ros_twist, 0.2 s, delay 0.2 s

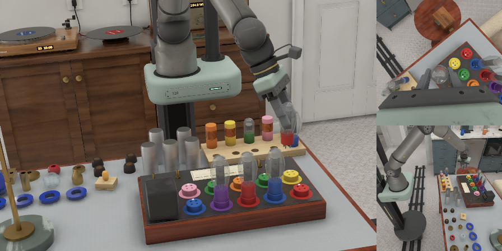R 651 197 181, 24 35 -91, 83 -56 0, 42. Base. Camera 1767 -186 675, -91 11 -39, 15 99 -7

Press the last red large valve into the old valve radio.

twist: {linear: {x: 0.222, y: -0.026, z: 0.042}, angular: {x: -0.01, y: -0.01, z: -0.03}}
gripper: {position: 0.032}
cmd_vel: {linear: {x: 0.000, y: 0.000}, angular: {z: 0.00}}
